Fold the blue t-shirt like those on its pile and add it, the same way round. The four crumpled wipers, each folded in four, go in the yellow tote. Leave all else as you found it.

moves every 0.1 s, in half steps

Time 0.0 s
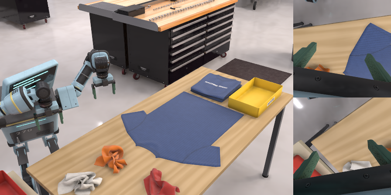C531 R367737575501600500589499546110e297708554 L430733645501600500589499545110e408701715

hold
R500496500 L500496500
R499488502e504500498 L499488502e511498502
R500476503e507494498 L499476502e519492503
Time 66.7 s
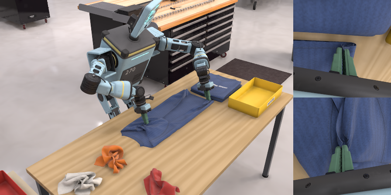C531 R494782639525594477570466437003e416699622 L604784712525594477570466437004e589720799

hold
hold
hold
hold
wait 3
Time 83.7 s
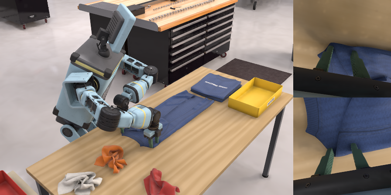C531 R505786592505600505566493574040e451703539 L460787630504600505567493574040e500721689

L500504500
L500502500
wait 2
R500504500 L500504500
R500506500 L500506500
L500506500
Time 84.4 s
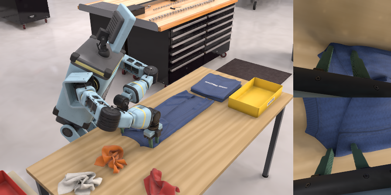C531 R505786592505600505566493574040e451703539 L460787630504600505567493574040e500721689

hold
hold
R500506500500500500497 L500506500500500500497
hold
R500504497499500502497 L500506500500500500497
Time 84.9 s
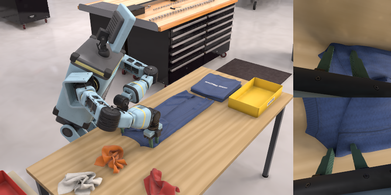C531 R505787592505600505566493575034e451703539 L460787629504600505567494574035e500722689

hold
R500504500500500500497 L502506501501500498497
R500504500
R498504499500500500497 L502506501501500498497
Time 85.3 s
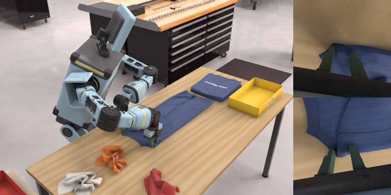C531 R505787592505600505566493575029e451703539 L460787629504600505567493574031e500721689

L502506501500500500500
R500504500499500502497 L502506501500500500497
hold
R500504497500500500497 L502506501500500500497
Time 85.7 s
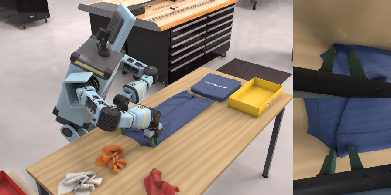C531 R505787592505600505566493575024e451703539 L460787629504600505567494574027e500722689

hold
R498504499499500502497 L502506501501500498497
hold
R500504500502500501497 L502506501500500500497
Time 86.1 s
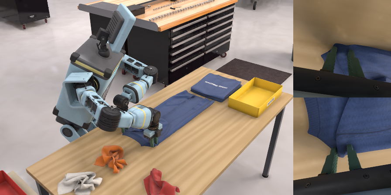C531 R505786592505600505566493575020e451703539 L460787629505600505567493574023e500721689

hold
R500506497499500502497 L502506501500500500497
hold
R498504499499500502497 L502506501501500498497
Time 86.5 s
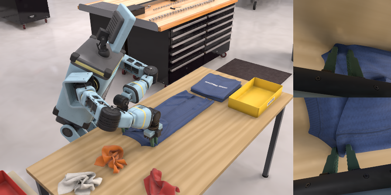C531 R505786592505600505566493575017e451703539 L460787629504600504567494574020e500722689

hold
R500506497500500500497 L502506501502500501497
hold
R498506499499500502497 L502506501500500500497
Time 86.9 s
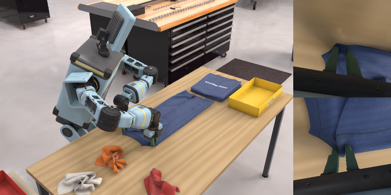C531 R505786592505600505566493575014e451703539 L460787629504600505567494574017e500722689

hold
L502506501501500498497
hold
L502506501500500500497
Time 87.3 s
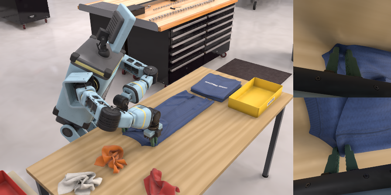C531 R505786592505600505566493575014e451703539 L460787629505600505567493574014e500722689

R500506497500502500493 L503506503500500500492
R500506497500502500493e502494501 L503506503500500500493
hold
L503506500
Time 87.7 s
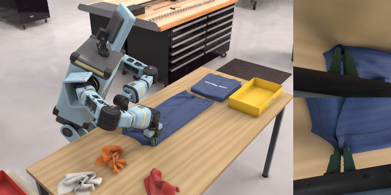C531 R505786592505600505567493574008e451702539 L460787629504600504567494574007e500721689

R498506499
hold
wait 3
R500498497500500503500 L504496501
R500490497499500504500 L504486501
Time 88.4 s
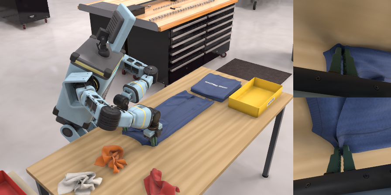C531 R505786592504600505567493574007e451702539 L460786629504600505567494574006e500721689

R501476498 L504474501500498500500
R502464501499500502500 L503462503
R500456503497500503500 L505454504499500502495
R503452503 L506450505497500503500
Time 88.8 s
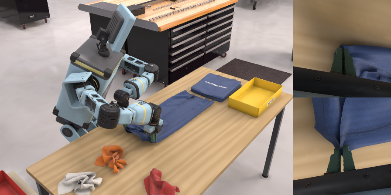C531 R505778592503600504567496574007e451699539 L461778630504600504567495574002e501718690

R509446508496498502500 L509446511
R512444513495500503500 L512444516497500503500
R515442519 L517442517497500503500
R520444520497500503500e520470517 L515444519497500503500
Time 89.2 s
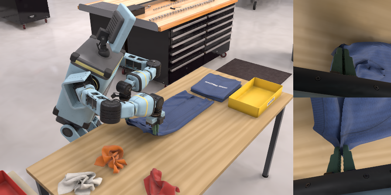C531 R508766595501600501567498574007e453694541 L464765633502600501567498575002e505713695

R520444520497500503500e523466523 L517444520e517468529
R520444523497500503500e524468524 L518444522499500504500e515466529
R521444524497500503500e523472525 L520444523
R523448525497500503500e526474528 L523448525497500503500e507482519
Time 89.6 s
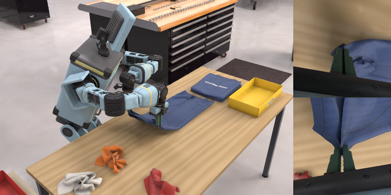C531 R512753600499600500567501574007e458688546 L469753638500600500567500574002e508706701

R526450528497500503500 L524450527e517482539
R526454528 L523454531497500503500
R529448531497498500500 L526448531
R528454532496500502500 L526454534500500503500
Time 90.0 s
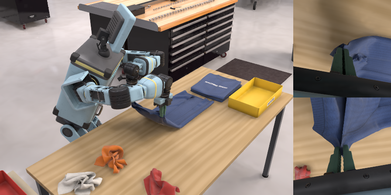C531 R518743606497600497566504575007e464682553 L474743644498600498567503574002e511702709

R529454534 L529454534499500502500e510470546
R529458534499500502500 L528458532497500503500e506452548
R523466528 L522464527e504460541
R517474520499500502500 L517474520e502480525
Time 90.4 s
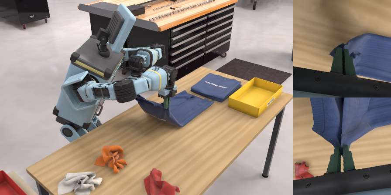C531 R523735613496600497567505574007e470678561 L479734651497600497567505574002e513694719

R509486508 L508488509e501494511
L503496503
hold
hold
hold
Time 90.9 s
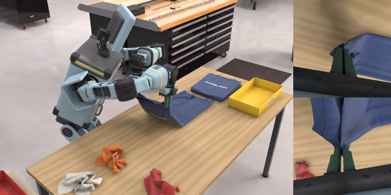C531 R524733614496600496567506574007e471677562 L480733651497600497567504574002e513693721

hold
R500500500
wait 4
B501503500
B504506500
B507510500
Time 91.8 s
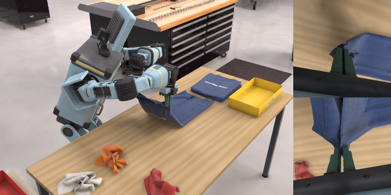C531 R525733615496600496567506574007e471677563 L481733653497600497567504574002e514693722

B509514500
B511518500
B514522500
B516525500
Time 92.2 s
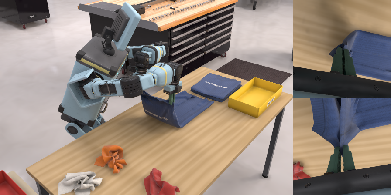C531 R532733622496600496567506574007e477677570 L488733660497600497567504574002e520693728

B518528500
B519530500
B521533500
B522535500
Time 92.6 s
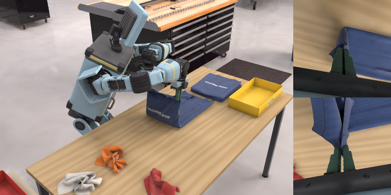C531 R543733634496600496567506574007e488677581 L499733671497600497567504574002e530693739

B523537500
B524538500
B524538500
B524538500
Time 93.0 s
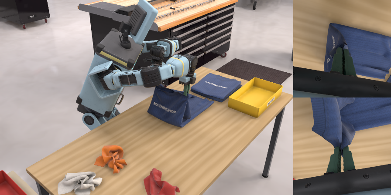C531 R556733648496600496567506574007e501677595 L512733686497600497567504574002e543693753

B524539500
B524538500
B524537500
B523536500
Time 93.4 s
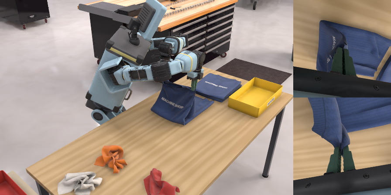C531 R569733662496600496567506574007e514677609 L525733700497600497567505574002e557693767

B522534500
B520532500
B518530500
B517526500
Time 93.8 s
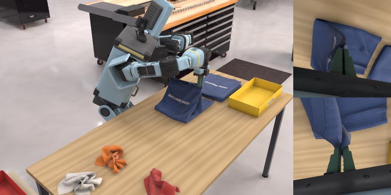C531 R580733674495600496567506574007e525677621 L536733712497600497567505574002e568693780

B515523500
B512519500
B510516500
B508512500
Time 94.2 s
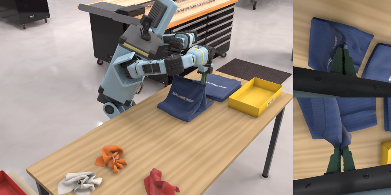C531 R587733681496600496567506574007e533677629 L543733719497600497567505574002e575693787

B505508500
B502504500
hold
hold
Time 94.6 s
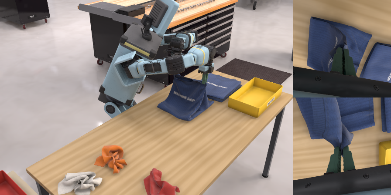C531 R588733682496600496567506574007e534677631 L544733720497600497567504574002e577693789

hold
hold
hold
hold
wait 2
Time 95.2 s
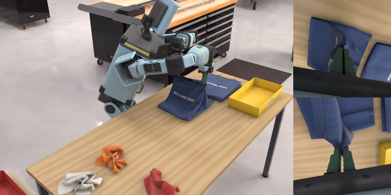C531 R588733682496600496567506574007e534677631 L544733720497600497567504574002e577693789

R505508507499500502500 L505508507499500502500
R512516513 L511516515497500503500
R518528522496500502500 L520528523496500505500
R524534527495500503500 L524536527495500503500
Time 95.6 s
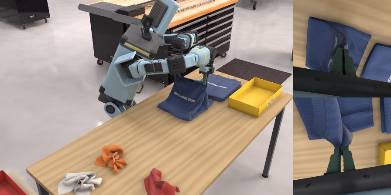C531 R590737684495600495567507574007e537679634 L546736722495600495567507574002e578697794

R523540528495500503500 L523540528495500503500
R523540525495500503500 L522542527495500506500
R521544524495500503500 L520544526495500506500
R521546524495500503500 L521546524495502503500
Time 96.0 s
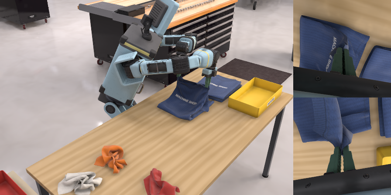C531 R595746690491599491566513574007e544683643 L551746728492599491566512574002e579705804

R518548522495500503500 L518546522493502505500
R517548520495500503500 L517548520495500506500
R515548519495500503500 L515548519495500506500
R515548519493500505500 L515550516493500505500
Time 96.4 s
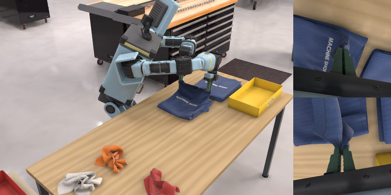C531 R599756694488598487566518573007e549689651 L555756733488598487566518573002e578713813

R515550516493500505500 L514550515492500506500
R514552515493500505500e517528544 L514552515492500506500
R512552513495500506500 L514552515495500506500
R511552512495500506500 L512552513495500506500
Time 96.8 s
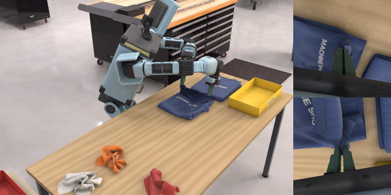C531 R602767698484597482565524572007e553696660 L558767736484597482565524572002e575721821

R509554511493500505500 L509552511493500505500
R509550511493500505500 L508550509493500505500e486524525
R506540508495500503500 L506542508496500505500
R503530505496498502500 L505530507496500505500
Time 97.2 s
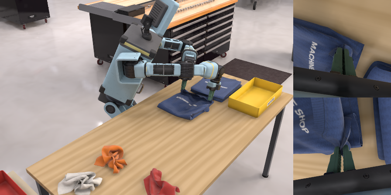C531 R604777700480595478564530571007e555704668 L560777738480595478564530571002e572727826

R503518503 L503518503
R502506501500500500500 L502506501
hold
hold
hold
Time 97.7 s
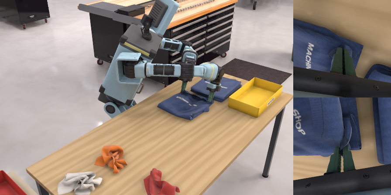C531 R604779700480595477564531571007e555706670 L560780738479595477564531570002e571728827

hold
hold
R501500498500500500527 L500500500500500500532
hold
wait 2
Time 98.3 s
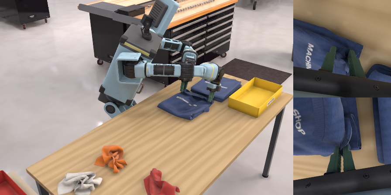C531 R604779700480595477564531571007e555706670 L560780738479595477564531570034e571728827

hold
hold
hold
hold
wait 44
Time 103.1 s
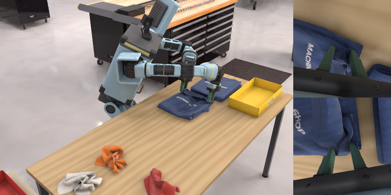C531 R604779700480595477564531571034e555706670 L560780738479595477564531570034e571728827

R500508503504500498500 L503506503504500495500
R503514508508500494500 L508512507508498491500
R508514515512500489500 L514512515513498488500
R514510520516502488500 L520510523516500485500
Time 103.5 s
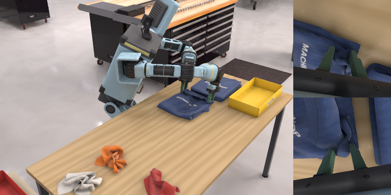C531 R605782702484597482565524572034e555706668 L561781740485597482565524572034e572728826

R519508524515502489500 L523506525513500488500
R521504524512500489500 L523504525511500491500
R522500527511500491500 L525500530512500489500
R522494527512500489500 L523494528512500489500
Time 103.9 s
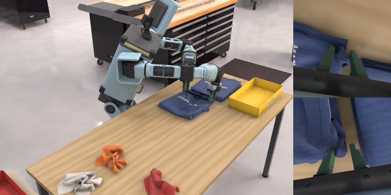C531 R609782707492599491567512573034e554707667 L566782746493599491567511574034e573725826

R518478522512500489500 L517478523512500492500
R512458513511500491500 L508460518511500491500
R503444508508500494500 L501444511509500492500
R495436506504500495500 L492436506507500495500e511456494
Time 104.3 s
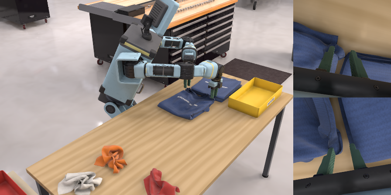C531 R612775710498600499567502574034e554703664 L569774750500600499567501574034e574719826

R477430501503500497500 L477428499
R461422495e486440458 L466424494
R451418492 L457420489
R447422491 L454422486
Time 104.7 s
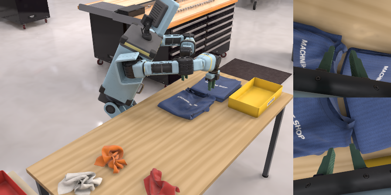C531 R605758710500600500567500574034e551691656 L562758749501600500567500574034e576710823

R446422492 L452424485
R448426492 L454428486
R456438493 L462440488
R467456495499500502500 L473458492
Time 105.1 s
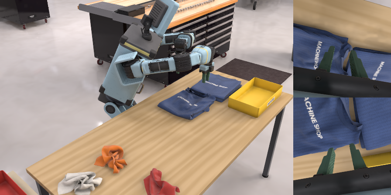C531 R594743709500600500567500574034e546682648 L553743746501600500567500574034e578701816

R483478498 L486478495
hold
hold
hold
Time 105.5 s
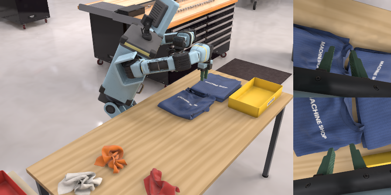C531 R592740709500600500567500574034e545680648 L551740745500600500567500574034e578700815

R505516494500500500540 L508518491500500500540
R510536485500500500540 L514538481500500500540
R517560475500500500540e505528488 L522560469500500500538
R521576470500500500528e505534488 L527574460e503522484
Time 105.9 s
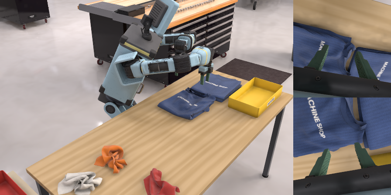C531 R594747706500600500567500574062e546684646 L554747741500600500567500574067e578704812

R522582469e506542490 L529582459e503540473
R521584470e505542491 L527582460
R514586478 L519586469
R510574485 L516578479
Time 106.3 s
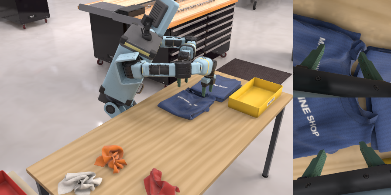C531 R598765699500600500567501574076e547693645 L559765733500600501567499575076e578713806

R504568493 L506572490
R501558498 L503560497
R500552500 L501556498
R500548500 L500552500
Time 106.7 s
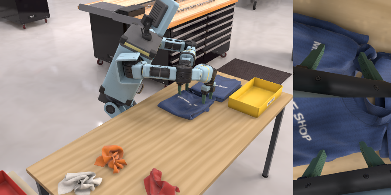C531 R599779698500600500567501574076e548700645 L560779732500600501567500575076e577721806

R500538500 L500540500
R499528502 L500526500
R499518502 L500518500
R498514499 L500514500
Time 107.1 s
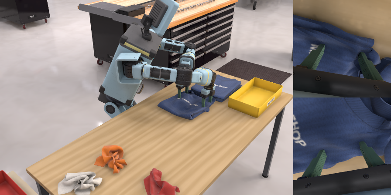C531 R599785698500600499567500574076e549704646 L560785732501600500567499574076e576725806

L499512502499500502500
R500510500502500501500
hold
hold
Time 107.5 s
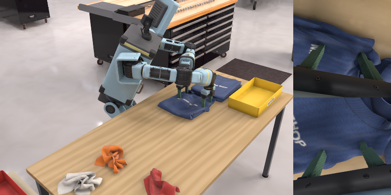C531 R599785698500600500567500574076e549704646 L560785732501600499567500574076e576725806

R498510499500500500497 L500510500502500501497
hold
L500510503500500503497
R500510500502500501497 L500510503
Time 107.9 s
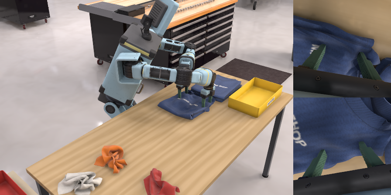C531 R599785698500600500567500574073e549704646 L560785732501600500567500574072e576725806

L500510503500500503497
R500510500500500500497
L499510502502500501497
R500510500500500500497
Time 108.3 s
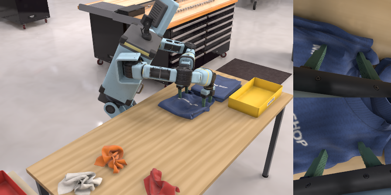C531 R599785698500600500567500574069e549704646 L560785732501600500567500574068e576725806

L500510500499500502497
R498510499502500501497
L499510502502500501497
R501510498502500501497
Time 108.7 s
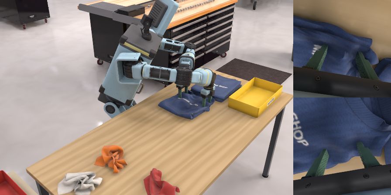C531 R599785698500600500567500574065e549704646 L560785732501600500567500574064e576725806

L499510502500500503497
R500510500500500500497
L500510503500500503497
R500510500500500500497 L502510501502500501500
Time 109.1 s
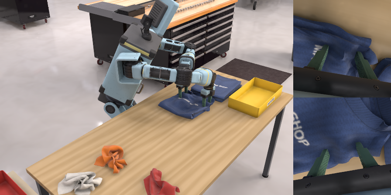C531 R599785698500600500567500574061e549704646 L560785732501600499567500574060e576725806

L500510500502500501497
R500510497500500500497
L499510502500500503497
R501510498500500500497
